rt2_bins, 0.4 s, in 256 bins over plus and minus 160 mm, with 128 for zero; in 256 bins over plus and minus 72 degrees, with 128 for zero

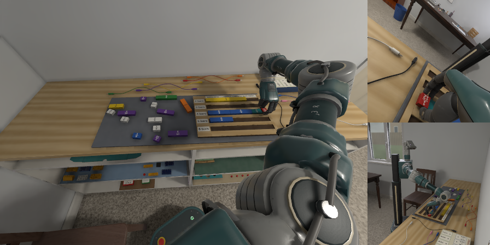R 300 -639 40, -6 2 -100, -87 48 6, 26, tips 15 27 124, 24 67 125, 6 67 125, -10 43 55, -22 42 51. Base. Head -32 52. Camera 116 -46 540, 52 -32 -79, -53 -85 0

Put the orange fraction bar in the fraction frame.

0 127 129 143 128 128 128 174 128 125 128 128 130 128 128 130 128 128 126 133 129 126 132 128 128 128 128 128
